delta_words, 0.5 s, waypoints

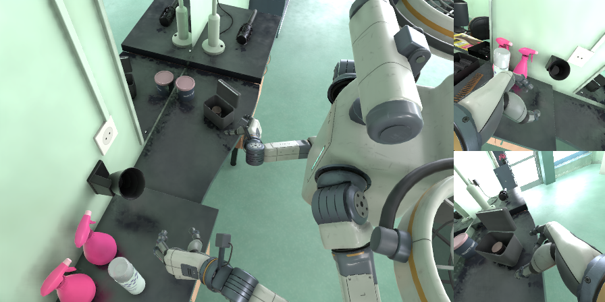R 87 927 721, -58 58 57, 71 1 71, 64, tips 15 -6 125, 18 100 125, 5 47 98, -10 40 66, -21 39 60. L -79 768 249, -19 59 79, 97 0 23, 52, tips 15 -13 124, 24 -80 126, 6 -81 126, -10 -41 66, -21 -39 59. Camera 973, 4 84 55, 100 -5 0

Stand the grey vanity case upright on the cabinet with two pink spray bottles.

R right 0 open 32t500494499i505506499m501559527l500500500 L right 0 tipaway 0 open 1t500501500i500500500m500500500r500500500l500500500
